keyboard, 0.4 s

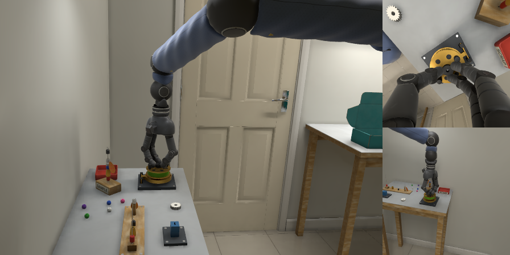R -95 423 1117, 0 100 0, -88 0 47, 11, tips 0 -18 175, 15 19 177, -15 13 175. Base. Camera 505, 1 25 97, 100 -5 0

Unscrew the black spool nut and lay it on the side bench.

> a1 q22 x11
